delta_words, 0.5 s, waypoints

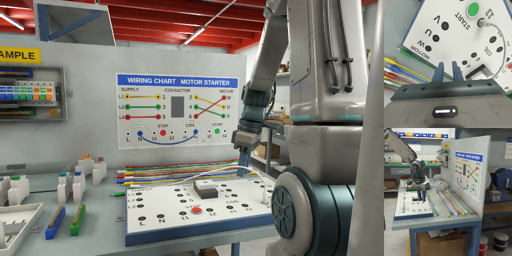R 151 221 658, -12 99 5, -46 -1 -89, 21. Base. Camera 292, 0 14 99, 100 -2 0

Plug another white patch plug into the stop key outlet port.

R left 68 up 8 away 17 tipnear 13 cw 41 tipright 12 B500500500
